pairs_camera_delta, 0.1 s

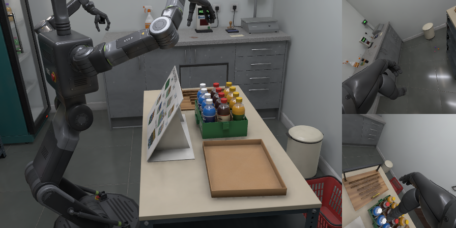R 131 -428 1529, 4 90 43, 83 -26 48, 96, tips 15 -12 123, 21 106 124, 4 106 125, -13 107 122, -28 104 102. L -442 -552 2132, 4 90 43, -82 27 -50, 40, tips 15 -19 124, 24 -74 126, 6 -74 125, -10 -41 66, -22 -39 59. Base. Camera 731, -4 -90 -43

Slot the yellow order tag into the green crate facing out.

R: position x=+0 y=+0 z=+0 grip=-15 index index_x=-5 index_y=+0 index_z=+0 middle middle_x=+1 middle_y=-49 middle_z=-20 ring ring_x=+1 ring_y=-44 ring_z=-12 little little_x=+3 little_y=-31 little_z=+4 | L: position x=+0 y=+0 z=+0 thumb thumb_x=+0 thumb_y=+0 thumb_z=+0 middle middle_x=+0 middle_y=+0 middle_z=+0 ring ring_x=+0 ring_y=+0 ring_z=+0 little little_x=+1 little_y=+0 little_z=+0 | base forward=+0 left=+0 turn_left=+0.0
